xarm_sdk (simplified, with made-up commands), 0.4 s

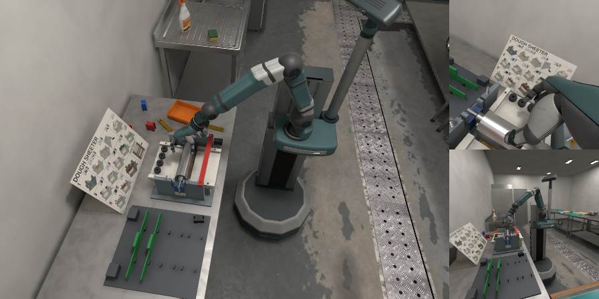R 318 -520 240, 33 -1 -94, 0 -100 1, 44, tips 15 6 125, 15 87 126, 6 43 74. Base. Camera 1063 -248 1305, -59 -7 -80, -14 99 2
arm.set_servo_cartesian([318.1, -520.2, 239.8, 179.6, -19.3, 0.3])
arm.set_gripper_position(390)
arm.move_thumb(15.0, 6.3, 124.6)
arm.move_index(15.4, 87.1, 125.7)
arm.move_middle(6.0, 43.4, 74.4)
base.move(0.0, 0.0, 0.0)

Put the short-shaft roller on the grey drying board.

arm.set_servo_cartesian([319.2, -520.3, 239.4, 179.6, -19.3, 0.3])
arm.set_gripper_position(388)
arm.move_thumb(15.2, 7.0, 124.6)
arm.move_index(15.5, 86.5, 125.7)
arm.move_middle(5.8, 43.6, 73.7)
base.move(-26.4, 0.0, -0.1)
